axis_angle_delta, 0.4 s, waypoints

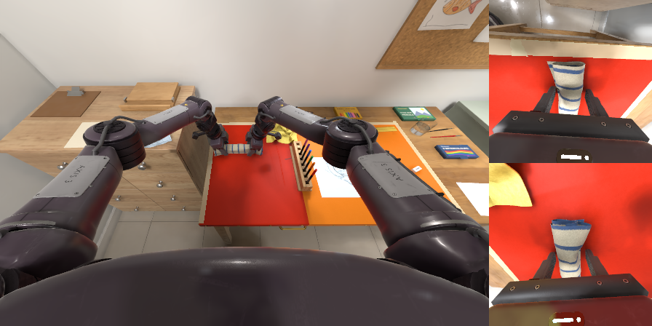R 645 -25 769, 13 27 -95, -99 -1 -14, 58. L 648 94 769, 13 -28 -95, 99 0 14, 58. Base. Head 0 56. Camera 129 0 1409, 55 0 -83, 0 -100 0

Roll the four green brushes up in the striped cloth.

right position: -0.1 0.1 0.1; rotation: 0.66 0.70 0.27 0.5; gripper: 5.8
left position: -0.1 0.1 0.1; rotation: 0.33 0.94 0.13 0.6; gripper: 5.8
base: 0.0 0.0 0.0
head: -0.1 0.0
